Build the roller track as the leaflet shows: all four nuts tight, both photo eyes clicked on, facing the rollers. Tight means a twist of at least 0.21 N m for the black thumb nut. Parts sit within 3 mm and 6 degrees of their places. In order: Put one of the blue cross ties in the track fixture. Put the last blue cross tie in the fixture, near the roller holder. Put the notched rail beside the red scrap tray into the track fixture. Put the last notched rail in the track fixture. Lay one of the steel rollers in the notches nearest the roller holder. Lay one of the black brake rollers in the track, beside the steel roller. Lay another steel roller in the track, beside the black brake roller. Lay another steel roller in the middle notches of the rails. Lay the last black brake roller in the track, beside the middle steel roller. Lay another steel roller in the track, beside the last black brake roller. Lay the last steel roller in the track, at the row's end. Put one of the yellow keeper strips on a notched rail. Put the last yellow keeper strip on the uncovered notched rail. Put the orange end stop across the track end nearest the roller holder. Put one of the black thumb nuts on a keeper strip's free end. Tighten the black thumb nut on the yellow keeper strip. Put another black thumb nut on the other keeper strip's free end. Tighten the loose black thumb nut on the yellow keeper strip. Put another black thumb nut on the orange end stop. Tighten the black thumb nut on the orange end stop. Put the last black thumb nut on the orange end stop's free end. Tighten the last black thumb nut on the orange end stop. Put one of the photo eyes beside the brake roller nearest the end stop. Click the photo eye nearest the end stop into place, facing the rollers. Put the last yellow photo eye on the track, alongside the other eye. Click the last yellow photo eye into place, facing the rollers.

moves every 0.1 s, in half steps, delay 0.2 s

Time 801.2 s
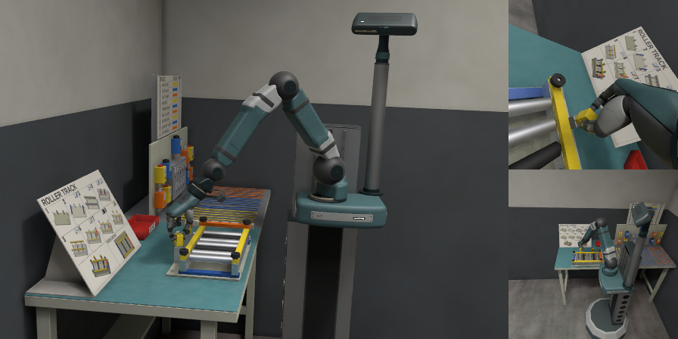C511 R446636648491599510416498446010t517529624i516563625m506545563e525517685

R502500501511482512500
R500500500511482512500
R500500500512480510500
R501500498512480510500
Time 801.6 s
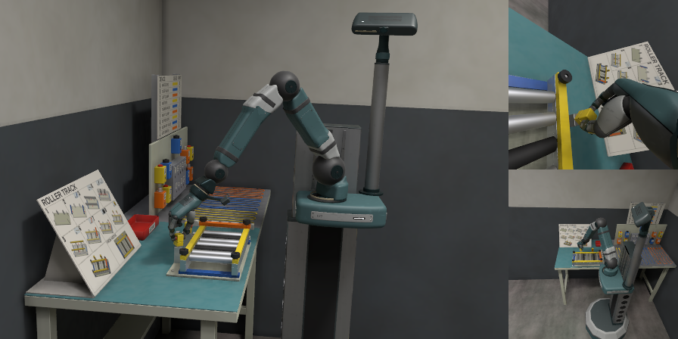C511 R446636648483597516424497435010t517529624i516563625m506545563e526517684

R501500498512482510500
R502500501511482512500
R502500501511482512500
R500500500511482512500
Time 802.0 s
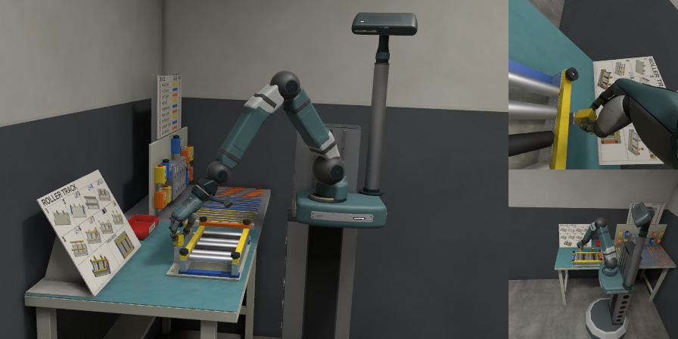C511 R446636648474594521434498425010t517529624i516563625m506545563e526517684

R500500500509486507500
R500500500506490505500
hold
R499500502502498501500
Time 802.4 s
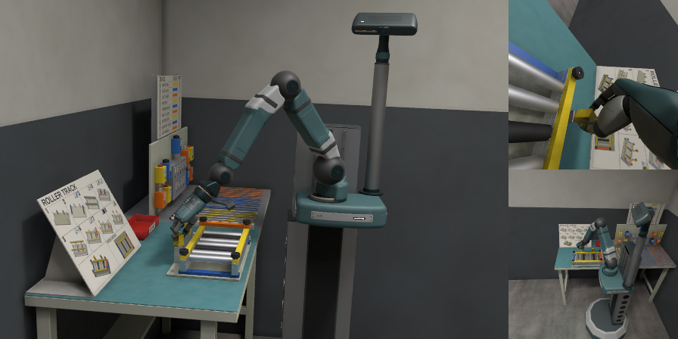C511 R446636648465590525442500418010t517529624i516563625m506545563e527517683

hold
Rt498516496
hold
hold
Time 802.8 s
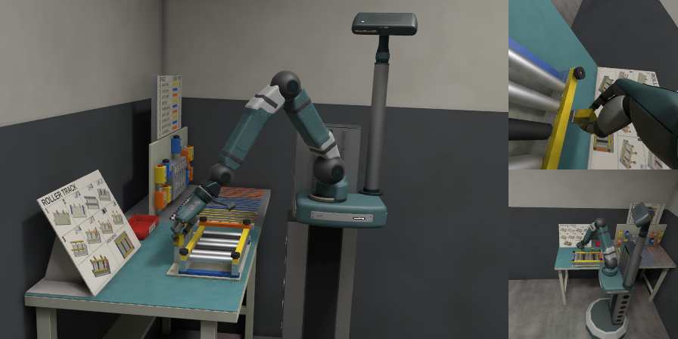C511 R446636648464590525444500417010t517529624i516563625m506545563e527517683

Rt500508498i501492498
Rt501500500i500499500
Rt501498500i500502500
Rt500496500i500504500
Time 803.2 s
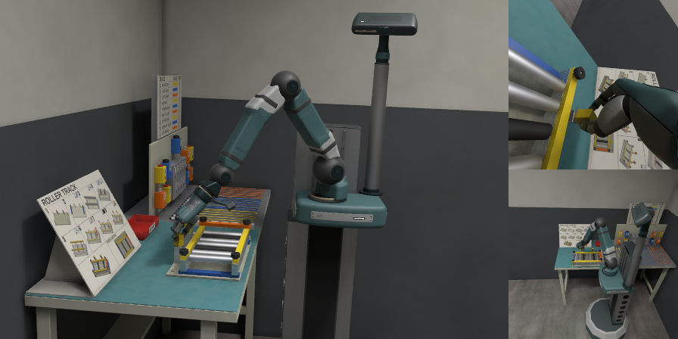C511 R446636648464590525444500417011t516528625i516563626m506545563e527517683

Rt499490499i500511499m500500502
Rt499488500i500513500m500500506
Rt499492500i499510500m500498507
Rt499497500i499504500m500499507
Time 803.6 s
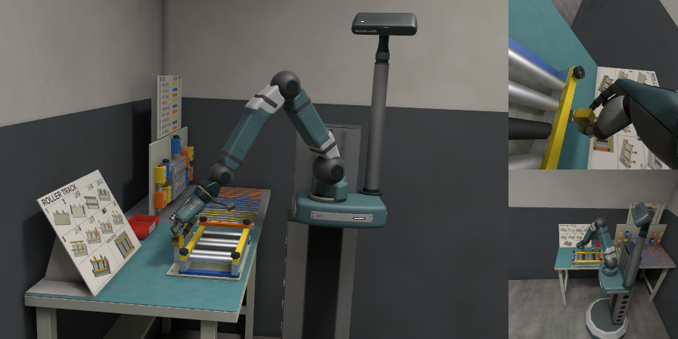C511 R446636648464590525444500417022t516521624i516571625m506544564e527517683

Rm500500505
Rm500501504
hold
Rm500500501
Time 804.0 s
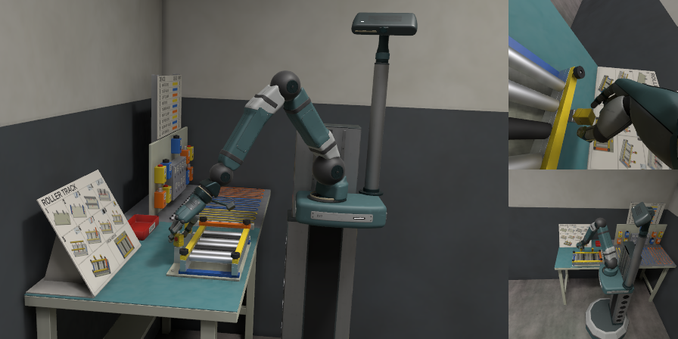C511 R446636648464590525444500417030t515516624i515578625m506543573e527517683

R500500500498502499500
R499500502495508496500
R499498502489514491500
R499498502486522486500
R498498503483528483500
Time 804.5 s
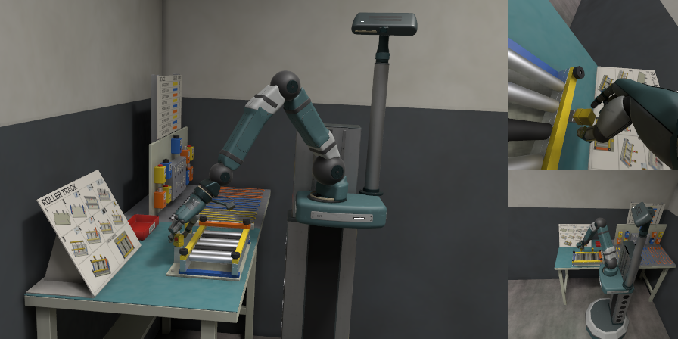C511 R446636648465591524442500419030t515516624i515578625m506544574e527517683

R498498503481530482500
R498498503481532482500
R498498503481532482500
R498498503481532485500
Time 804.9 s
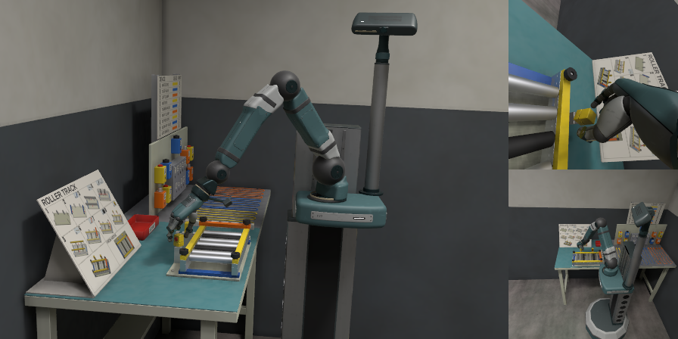C511 R446636648479596519428498431030t515516624i515578625m506544574e526517684

R498498503482532488500
R499500504480532489500
R499500504479532491500
R499500504479532491500
